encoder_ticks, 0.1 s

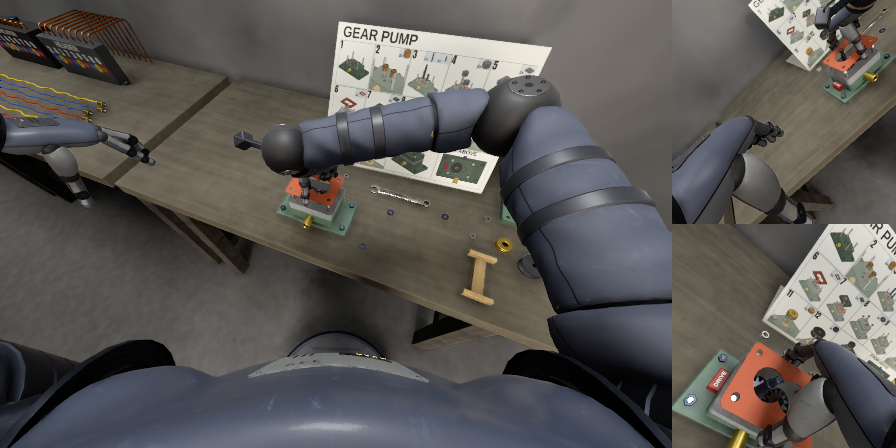R joints 92 3 -101 97 58 -96 117, 502 61 969, 0 0 -100, 93 -36 0, 90, tips 15 -5 125, 24 100 125, 6 100 125, -10 41 62, -21 40 56. L joints 79 102 -66 121 105 -63 -10, 400 399 1093, 0 0 -100, -87 50 0, 96, tips 15 12 123, 21 -106 124, 4 -106 125, -13 -107 122, -28 -104 102. Torso joints 714. Base. Head 1 58. Camera 118 2 1410, 52 1 -85, 2 -100 0
3095,2079,901,3150,2703,960,3376,90,15,-5,125,24,100,125,6,100,125,-10,41,62,-21,40,56,2948,3204,1293,3422,3243,1327,1930,96,15,12,123,21,-106,124,4,-106,125,-13,-107,122,-28,-104,102,714,0,0,2048,2063,2712

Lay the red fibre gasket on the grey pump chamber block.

3091,2082,904,3149,2705,962,3378,75,15,-2,125,23,97,126,6,101,126,-10,41,62,-21,40,56,2948,3204,1293,3422,3243,1327,1930,96,15,12,123,21,-106,124,4,-106,125,-13,-107,122,-28,-104,102,714,0,0,2048,2063,2712
